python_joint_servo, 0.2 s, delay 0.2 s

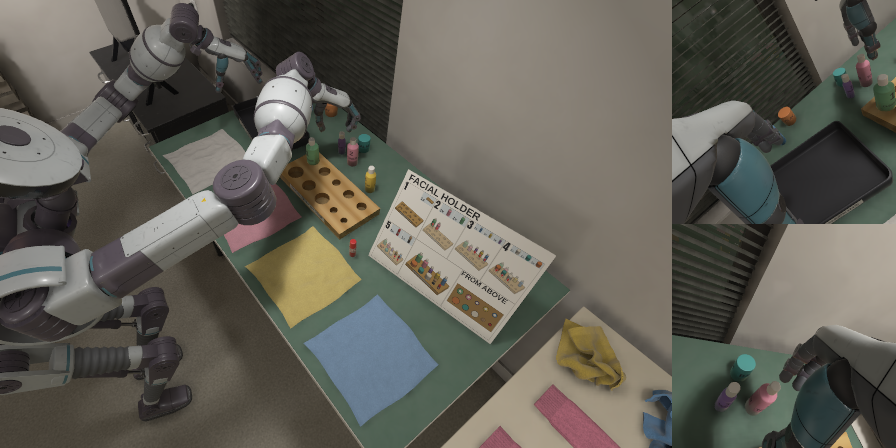R joints 138 -1 -93 58 -115 84 -104, 947 172 185, 0 -1 -100, 96 -29 1, 68, tips 21 14 153, 30 102 155, 6 102 155. L joints 89 64 -17 109 66 -98 25, 710 459 241, 0 0 -100, -100 0 0, 119, tips 22 14 152, 30 -130 154, 6 -130 154. Torso joints 276. Base. Camera 506 -806 1054, 25 55 -80, 91 -42 -1
right.servo_j([2.402, -0.015, -1.627, 1.005, -2.007, 1.469, -1.812])
right.gripper.move(0.068)
right.move_thumb(0.021, 0.014, 0.153)
right.move_index(0.030, 0.102, 0.155)
right.move_middle(0.006, 0.102, 0.155)
left.servo_j([1.550, 1.119, -0.298, 1.910, 1.159, -1.711, 0.439])
left.gripper.move(0.119)
left.move_thumb(0.022, 0.014, 0.152)
left.move_index(0.030, -0.130, 0.154)
left.move_middle(0.006, -0.130, 0.154)
torso.move(0.276)
base.move(0.000, 0.000, 0.000)

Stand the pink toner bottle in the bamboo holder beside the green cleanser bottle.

right.servo_j([2.374, 0.043, -1.592, 1.002, -1.974, 1.289, -2.108])
right.move_index(0.030, 0.103, 0.155)
left.servo_j([1.550, 1.119, -0.299, 1.910, 1.159, -1.712, 0.439])
